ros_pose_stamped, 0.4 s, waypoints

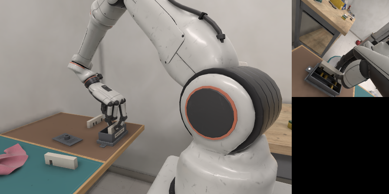R 487 -287 900, -3 1 -100, -100 -9 3, 12, tips 22 48 177, 34 81 178, 9 81 179, -14 61 79, -31 59 72. Base. Camera 73 283 1190, 41 -88 -23, -91 -42 0
pose: {position: {x: 0.4874, y: -0.2869, z: 0.8999}, orientation: {x: 0.739, y: -0.673, z: -0.015, w: 0.007}}
gripper: {position: 0.0121}
thumb: {thumb_x: 0.0216, thumb_y: 0.0479, thumb_z: 0.1765}
index: {index_x: 0.0339, index_y: 0.0815, index_z: 0.1781}
middle: {middle_x: 0.0091, middle_y: 0.0811, middle_z: 0.1786}
ring: {ring_x: -0.0142, ring_y: 0.0610, ring_z: 0.0792}
little: {little_x: -0.0311, little_y: 0.0593, little_z: 0.0723}
base: {forward: 0.0000, left: 0.0000, turn_left: 0.000}

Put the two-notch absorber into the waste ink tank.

pose: {position: {x: 0.4876, y: -0.2860, z: 0.8904}, orientation: {x: 0.739, y: -0.673, z: -0.015, w: 0.006}}
gripper: {position: 0.0000}
thumb: {thumb_x: 0.0224, thumb_y: 0.0600, thumb_z: 0.1729}
index: {index_x: 0.0326, index_y: 0.0749, index_z: 0.1760}
middle: {middle_x: 0.0082, middle_y: 0.0738, middle_z: 0.1751}
ring: {ring_x: -0.0143, ring_y: 0.0614, ring_z: 0.0786}
little: {little_x: -0.0305, little_y: 0.0588, little_z: 0.0729}
base: {forward: -0.0002, left: -0.0001, turn_left: 0.000}
